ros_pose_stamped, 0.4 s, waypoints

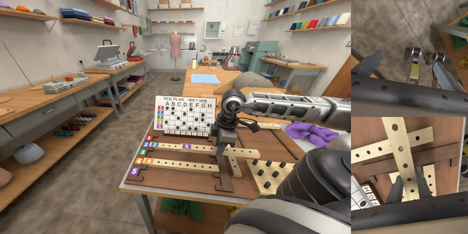R 269 -377 79, 0 0 -100, -74 68 0, 28. L 333 228 183, 0 0 -100, 0 -100 0, 110. Base. Head -36 33. Camera 112 -52 439, 68 -49 -55, -59 -81 0
right_pose: {position: {x: 0.2693, y: -0.3768, z: 0.0794}, orientation: {x: -0.402, y: 0.915, z: -0.002, w: 0.001}}
right_gripper: {position: 0.0277}
left_pose: {position: {x: 0.3329, y: 0.2281, z: 0.1830}, orientation: {x: -1.000, y: 0.000, z: 0.000, w: 0.000}}
left_gripper: {position: 0.1100}
base: {forward: 0.0000, left: 0.0000, turn_left: 0.000}
head: {pan: -0.628, tilt: 0.577}

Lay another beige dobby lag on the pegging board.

right_pose: {position: {x: 0.2960, y: -0.2300, z: 0.0749}, orientation: {x: -0.402, y: 0.916, z: 0.001, w: 0.002}}
right_gripper: {position: 0.0000}
left_pose: {position: {x: 0.3330, y: 0.2281, z: 0.1829}, orientation: {x: -1.000, y: 0.000, z: 0.000, w: 0.000}}
